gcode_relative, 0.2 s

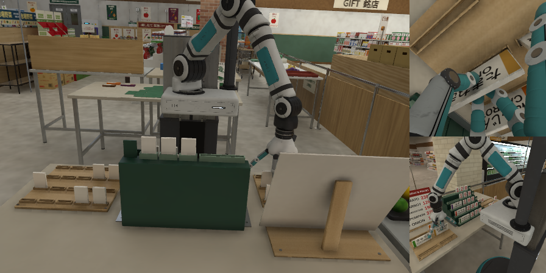R 433 346 52, 0 0 -100, 100 0 0, 6, tips 0 -10 146, 100 -32 140, 7 9 146, -7 9 147, -105 -34 136. Base. Camera 1388 75 531, -94 1 -34, -1 100 4

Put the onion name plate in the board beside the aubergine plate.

G91 G1 X3.6 Y-5.8 Z31.7 A0.0 B0.0 C0.0 S0.0
M100 (little) 3.6 1.1 1.8
